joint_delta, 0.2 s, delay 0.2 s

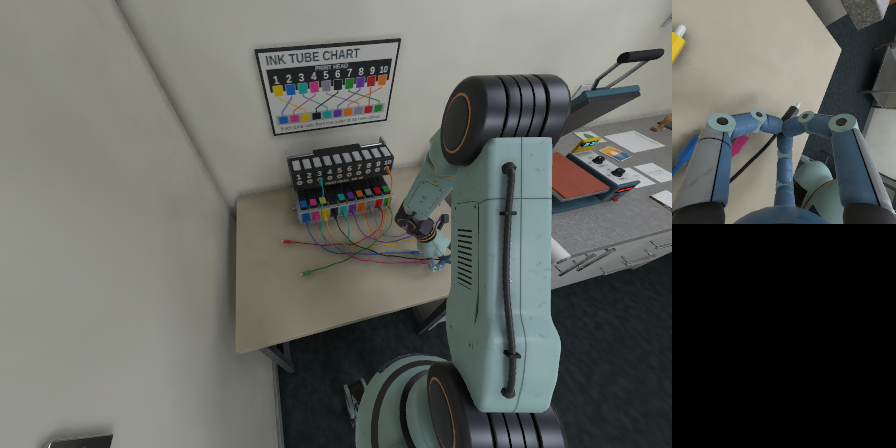R joints 15 37 122 120 -42 36, 318 -245 892, -27 -55 -79, -95 4 30, 1, tips 0 -10 132, 5 3 129, -8 6 132. Torso joints 310. Base. Head -14 52. Camera 43 191 1556, 60 -15 -78, -25 -97 0

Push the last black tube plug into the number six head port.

R500487502511493486499t500506496i494497496m509494493 B500500500
